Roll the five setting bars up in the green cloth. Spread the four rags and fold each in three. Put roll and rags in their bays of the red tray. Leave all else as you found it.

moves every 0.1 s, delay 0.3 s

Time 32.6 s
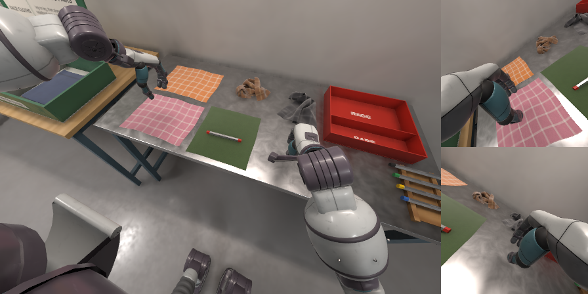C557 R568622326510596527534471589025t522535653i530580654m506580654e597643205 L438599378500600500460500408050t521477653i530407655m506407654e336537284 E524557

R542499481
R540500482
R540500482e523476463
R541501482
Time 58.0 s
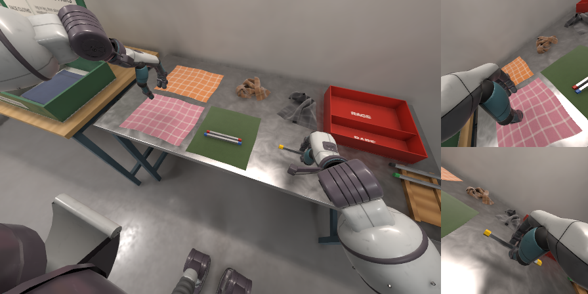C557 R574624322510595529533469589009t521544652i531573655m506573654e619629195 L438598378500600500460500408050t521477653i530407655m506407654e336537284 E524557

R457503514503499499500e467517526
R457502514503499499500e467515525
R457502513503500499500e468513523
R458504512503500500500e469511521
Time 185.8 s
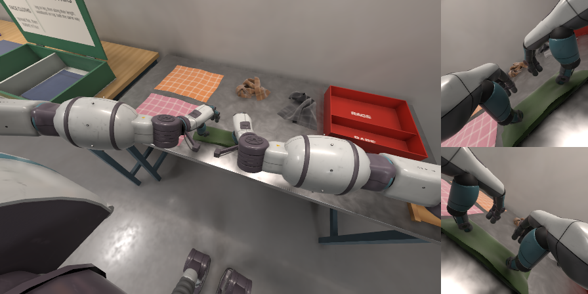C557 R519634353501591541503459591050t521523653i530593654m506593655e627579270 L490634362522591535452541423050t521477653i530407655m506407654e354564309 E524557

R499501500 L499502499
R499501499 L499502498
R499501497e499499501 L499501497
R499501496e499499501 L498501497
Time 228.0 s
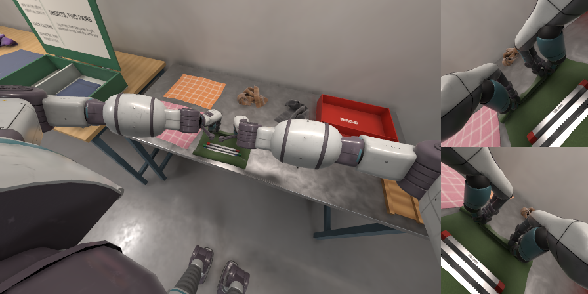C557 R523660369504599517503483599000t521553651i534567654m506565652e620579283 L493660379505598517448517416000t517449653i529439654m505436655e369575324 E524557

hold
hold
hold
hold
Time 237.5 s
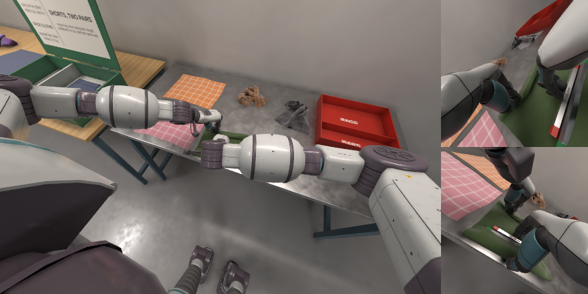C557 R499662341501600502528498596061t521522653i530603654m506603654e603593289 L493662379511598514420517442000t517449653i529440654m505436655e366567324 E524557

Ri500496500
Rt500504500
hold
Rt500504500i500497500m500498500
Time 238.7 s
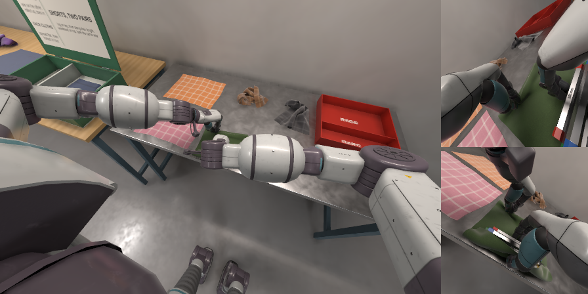C557 R499663341501600502528498596052t521527653i530598655m506599654e603593289 L493661379511598514420517442000t517450653i529440654m505435655e366567324 E524557

hold
Ri500496500
Rm500497500
hold
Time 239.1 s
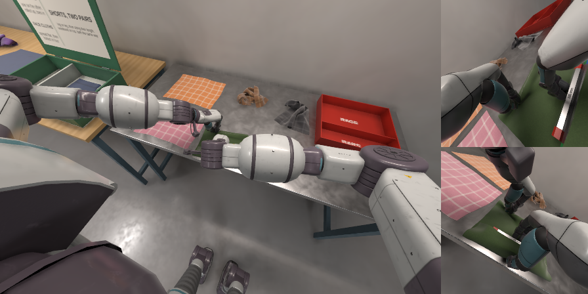C557 R499662341501600502528498596052t521526653i530598655m506599654e603593289 L493661380511598514420517442000t517450653i529440654m505435655e366567324 E524557

hold
Rt501505499
hold
hold
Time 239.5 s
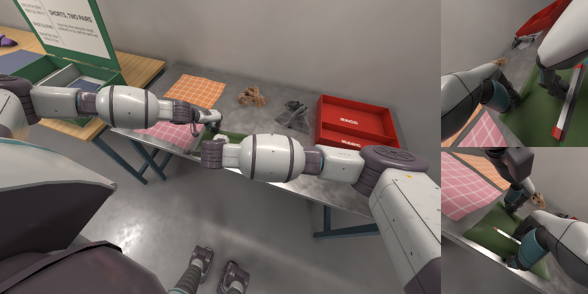C557 R499662341501600502528498596052t521526653i530598655m506598654e603593289 L493662380511598514420517442000t517450653i529440654m505435655e366567324 E524557

Rt500505499
hold
hold
hold
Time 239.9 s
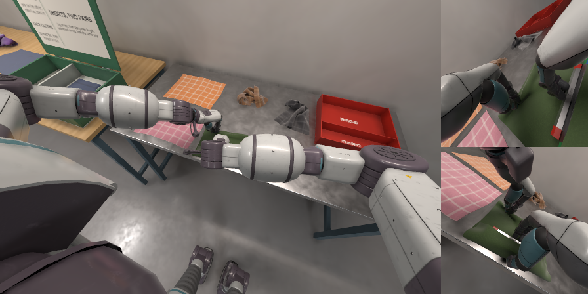C557 R499662341501600502528497596051t522526653i530598655m506598654e603593289 L493662379511598514420517442000t517450653i529440654m505435655e366567324 E524557

hold
hold
hold
hold
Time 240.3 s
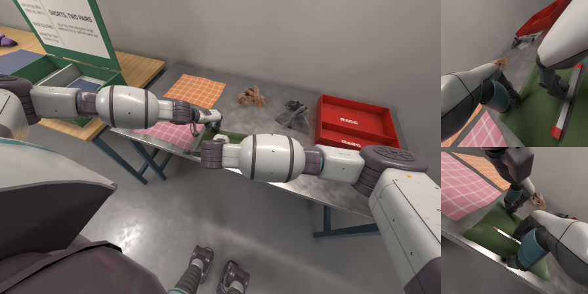C557 R499662341501600502528497596051t521527653i530598655m506598654e603593289 L493662379511598514420517442000t517450653i529440654m505435655e366567324 E524557

hold
hold
hold
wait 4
R500501500497500501500
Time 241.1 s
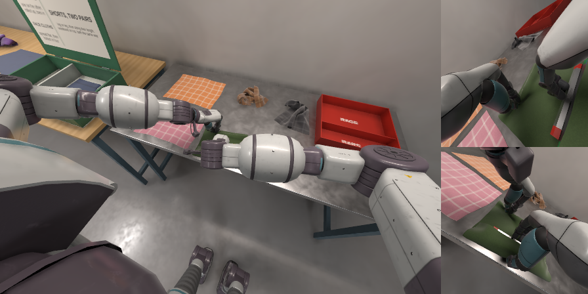C557 R499662341501600503528497596051t521527653i530598655m506598654e603593289 L493661379511598514420517442000t517450653i529440654m505435655e366567324 E524557

R500500501495500501500
R501500502494500501500
R500500502494500502500
R501500502494500502500
R501500502494500502500m500498500
R501499502495500502500i500496500
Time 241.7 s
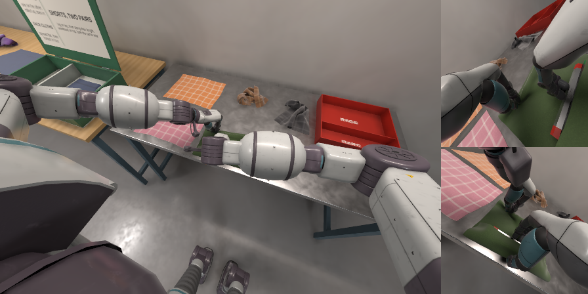C557 R499662342500600499528501596050t521527653i530598655m506598654e603592289 L493661380511598514420517442000t517450653i529440654m505435655e366567324 E524557

R500499503495500502500m500498500
R500500503494500502500t500503500m500498500
R501499502494500502500i500497499m500498500
R501499502495500501500t500503500m500498500e500495502
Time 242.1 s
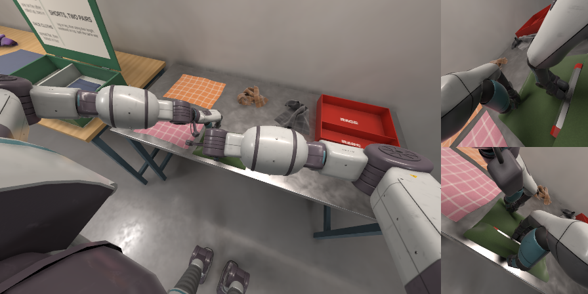C557 R499661342497599490528510595047t521529652i530596655m506597654e604592289 L493661379511598514420517442000t517450653i529440654m505435655e366567324 E524557

R501499502495500501500i500497500m500498500
R500499503495500502500t500502500i500498500m500498500
R500499503495500502500t500493501i500497501m500496500
R501499503495500502500m500497500
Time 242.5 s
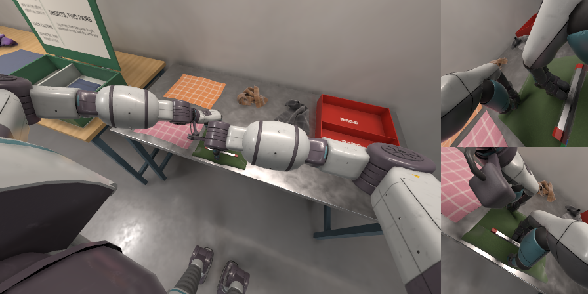C557 R499661343495598483528518594041t522532652i530593654m506594654e604591289 L493662380511598514420517442000t517450653i529440654m505435655e366567324 E524557

R501499503495500501500
R501499502495500501500
R501499502495500502500
R501499503495500502500i500500499
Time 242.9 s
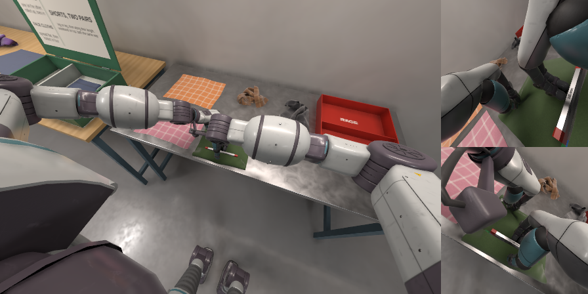C557 R499660344493597476527525593042t522529653i530591655m506591654e604590290 L493662380511598514420517442000t517450653i529440654m505435655e366567324 E524557

R501499503495500501500
hold
hold
hold
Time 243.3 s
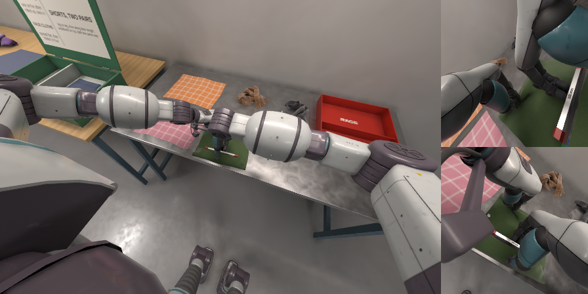C557 R500660345491594469527533591044t522526653i530590655m506591654e604590290 L493662380511598514420517442000t517450653i529440654m505435655e366567324 E524557

Rt500496500i500504500m500503500
R500499500501500500500m500504500
R501498501503500499500t500496500
R501496501503500499500
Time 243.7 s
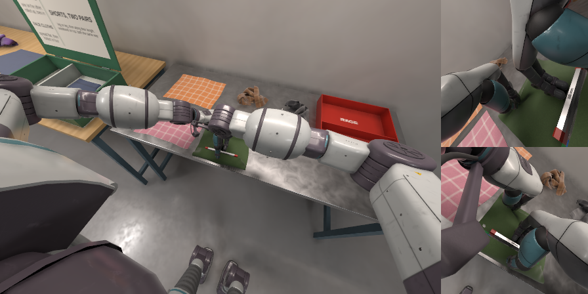C557 R500659345490594466527535590044t522526653i530590654m506591654e603590290 L493662380511598514420517442000t517450653i529440654m505435655e366567324 E524557

R500496500503500499500
R500496501504500499500e502495502
R501494500504500499500
R503491500505500499500
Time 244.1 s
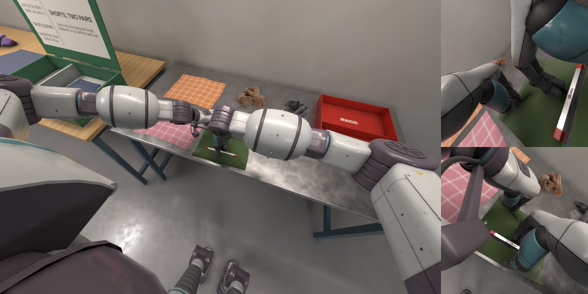C557 R500658346491595469527532591052t521522653i530594654m506594654e604589290 L493662380511598514420517442000t517450653i529440654m505435655e366567324 E524557

R505488500505499498500
R506487500505498498500
R507487500506498498500
R508489499506498499500
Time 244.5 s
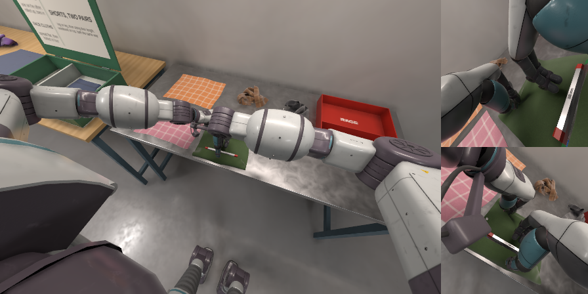C557 R501655346493597476527525593052t521522653i530594654m506594654e605587290 L493662380511598514420517442000t517450653i529440654m505435655e366567324 E524557

R508491500505498499500
R508493501504498499500t500503500i500499500m500498500
R510497502504498499500t500506500i500496500m500495500
R511500504504498499500t500506500i500492500m500492500e510494495
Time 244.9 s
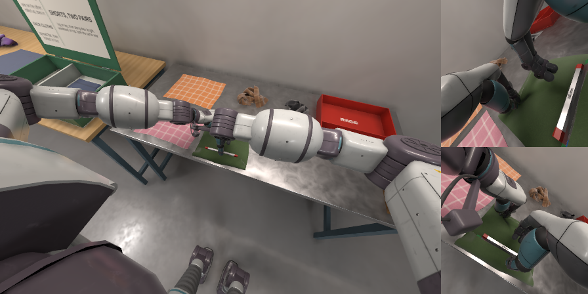C557 R504650346496599484525517595052t521522653i530594654m506594654e609584290 L493662380512598514420517442000t517450653i529440654m505435655e366567324 E524557

R513502507504497499500t500505500i500495500m500495500e511493495
R515502510504497499500t500504500i500496500m500495500
R517504512504497499500t499500500i500500501m500500501 L500501500500498500500
R518503514504496500500t500507498i500496499m500497499 L500500500500496500500
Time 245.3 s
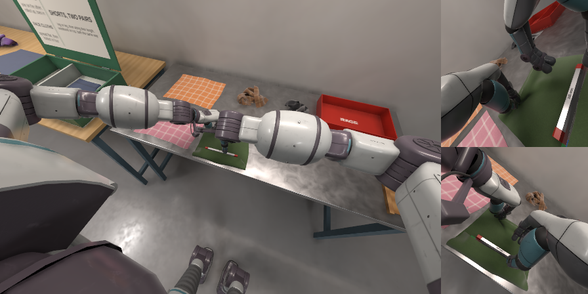C557 R508649348498599490522511597041t522527653i530589654m506588654e612582288 L493662380512598514420517442000t517450653i529440654m505435655e366567324 E524557

R519504515503496500500t500501500i501500500m500499500 L500500499500494500500
R519504515503496500500t500501500i500499500e513494492 L501500500500492501500
R519505516504497499500t501508498i500494499m500497499e512494493 L501500500500490500500
R520505517504497499500t500500501i500500501m500499500e511495492 L501500500500489500500
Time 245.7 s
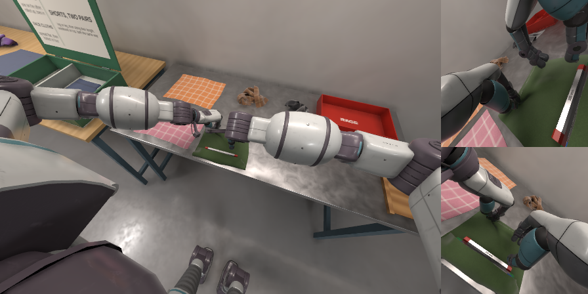C557 R515650352499600494518506598036t521530653i530587655m506586655e617581285 L493662379511598514422517440000t517450653i529440654m505435655e366568324 E524557

R518505515503497500500t500501500i500499500e510497492 L500501499500488500500
R517504514503496500500t499496501 L501500500501488500500
R515504513502497500500t500498500 L500501499501488501500
R512502512502498500500 L500499500500489501500e506505503
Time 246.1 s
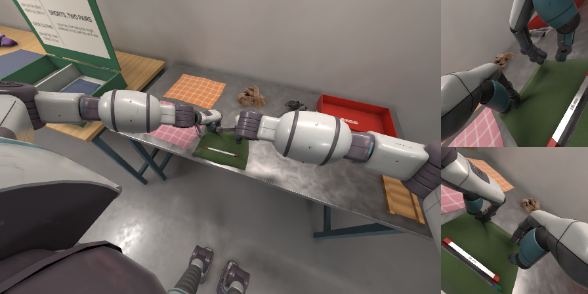C557 R523652359500600499513501599027t522536652i530582654m506584654e622578281 L493662379509599515431517430000t516450653i529440654m505435655e366571323 E524557

R510502509502498500500 L500500500500492500500
R507502506 L501500500500494500500
R504502503
hold
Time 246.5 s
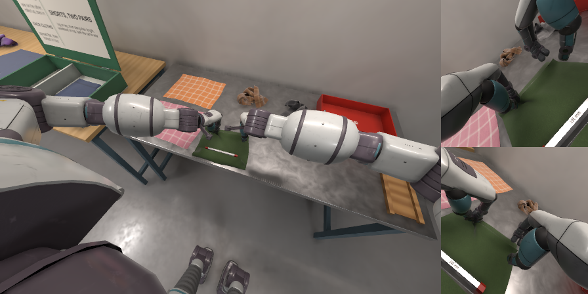C557 R529653366501600503508497600032t521532653i530584654m506584654e625577279 L493661380506598516445517418000t517450653i529440654m505435656e368575323 E524557

hold
hold
R499503502497500500500
R499506505494500501500
R499508508491500501500
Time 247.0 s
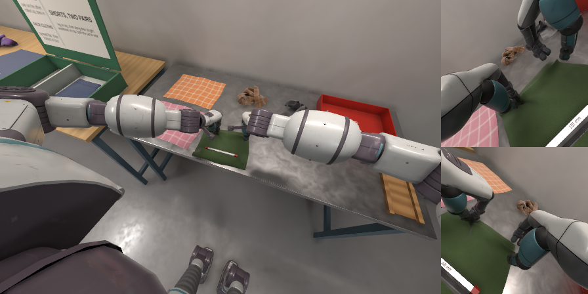C557 R531654367501600503507497600032t521532653i530584654m506584654e626577278 L493662379505599516448517416000t517450653i529440654m505435656e369576324 E524557

R499509509489500501500
R499508508490500500500e489493513 L500501501498500501500
R499508505493500500500e492495510 L500501502495500503500
R500507503496500500500 L501501503491500505500
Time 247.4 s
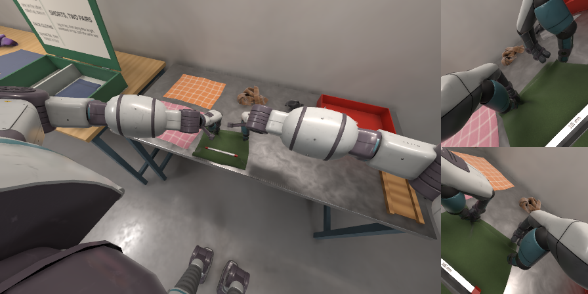C557 R531656368500600496507504600032t521532653i530584654m506584654e624577281 L493662379505599516448517416000t517450653i529440654m505435656e369576324 E524557

R500508501 L502502502487500506500
R501507500 L502501504486499507500
R500507500 L502502503486499507500
R500506500 L501502503488500506500
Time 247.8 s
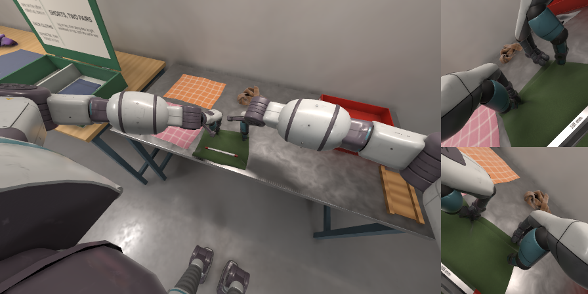C557 R530660370499599484507516599032t521532653i530584654m506584654e620575285 L493662380502600510447509415000t517450653i529440654m505435656e371575326 E524557

R500504500 L501502502490500505500
hold
L500502500498500501500
hold
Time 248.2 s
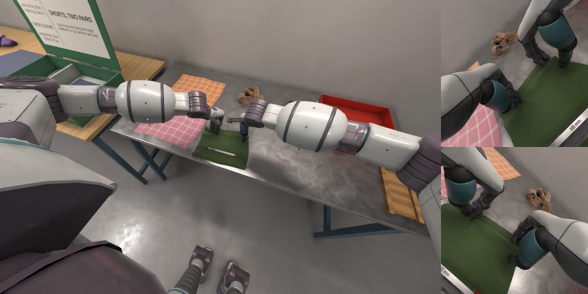C557 R530662370499599484507516598032t521532653i530584654m506584654e619577285 L494663380493599491448488415000t516449653i529440654m505435656e377573332 E524557

Ri500501501
hold
Lt508475490i499514494m501509495
R501502501 L499502499t506488496i500505498m501505497
R501502502i500502500 Lt505501500i501494500m501498499
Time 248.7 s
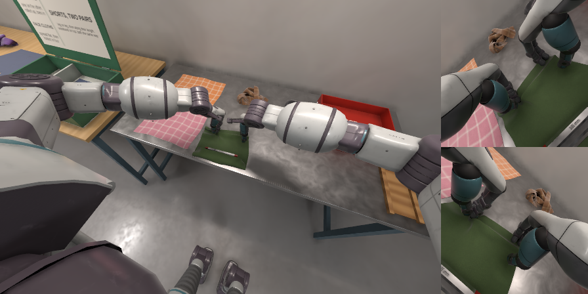C557 R530662370499599485507515599032t521532653i530583655m506584654e620577285 L494663380490599486448483416000t516449653i529440654m505435656e378573333 E524557

R502502503 L499501500t506499500i502496500m501501499
R503502503500500500500 L500501502t506502500i501492500m501498499
R503501504i500504501 L500501503t506500500i500495500m500499499
R503501505 L501501504t505504500i500492500m500495500
R503501505 L501500504t504503500m500497500
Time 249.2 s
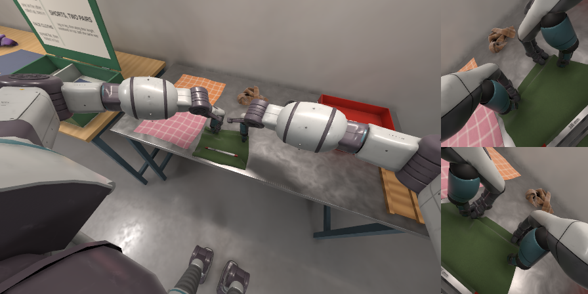C557 R530662371499599485507515599031t521532653i530582654m506584654e620577285 L493663380490598486448483416000t518451653i530436654m506434655e378573333 E524557

R504502505 L501500505t501506500i500491500m500495500
R504502506i500503501 L500500506t498502500m500497500
R504502507i500504501 L501501506t497505500i499491500m500495500e503497503
R504502507 L501500506t498503500i499493501
